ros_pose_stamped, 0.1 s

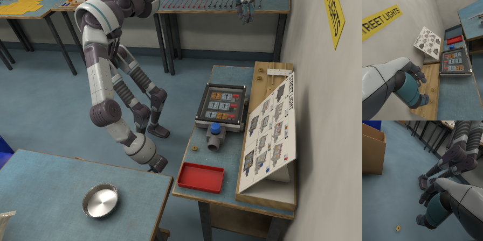R 420 -386 320, -2 0 -100, -85 53 2, 34, tips 21 31 153, 33 85 155, 9 85 154. L 737 188 1161, 1 1 -100, -79 61 0, 35, tips 21 -31 153, 34 -86 155, 9 -86 154. Base. Camera 1249 -1003 1769, -46 53 -71, 82 55 -12
right_pose: {position: {x: 0.4199, y: -0.3861, z: 0.3201}, orientation: {x: 0.485, y: -0.874, z: -0.006, w: 0.006}}
right_gripper: {position: 0.0338}
right_thumb: {thumb_x: 0.0211, thumb_y: 0.0309, thumb_z: 0.1531}
right_index: {index_x: 0.0334, index_y: 0.0850, index_z: 0.1549}
right_middle: {middle_x: 0.0088, middle_y: 0.0853, middle_z: 0.1544}
left_pose: {position: {x: 0.7372, y: 0.1880, z: 1.1612}, orientation: {x: -0.442, y: 0.897, z: 0.001, w: 0.004}}
left_gripper: {position: 0.0346}
left_thumb: {thumb_x: 0.0215, thumb_y: -0.0306, thumb_z: 0.1531}
left_index: {index_x: 0.0340, index_y: -0.0856, index_z: 0.1545}
left_middle: {middle_x: 0.0086, middle_y: -0.0855, middle_z: 0.1543}
base: {forward: 0.0000, left: 0.0000, turn_left: 0.000}

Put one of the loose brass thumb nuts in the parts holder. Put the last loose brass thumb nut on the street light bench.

right_pose: {position: {x: 0.4213, y: -0.3913, z: 0.3015}, orientation: {x: 0.485, y: -0.874, z: 0.000, w: 0.002}}
right_gripper: {position: 0.0334}
right_thumb: {thumb_x: 0.0212, thumb_y: 0.0317, thumb_z: 0.1532}
right_index: {index_x: 0.0334, index_y: 0.0847, index_z: 0.1549}
left_pose: {position: {x: 0.7371, y: 0.1883, z: 1.1612}, orientation: {x: -0.442, y: 0.897, z: 0.001, w: 0.003}}
left_gripper: {position: 0.0344}
left_thumb: {thumb_x: 0.0217, thumb_y: -0.0304, thumb_z: 0.1531}
left_index: {index_x: 0.0340, index_y: -0.0854, index_z: 0.1545}
left_middle: {middle_x: 0.0086, middle_y: -0.0860, middle_z: 0.1543}
base: {forward: 0.0001, left: -0.0002, turn_left: 0.000}
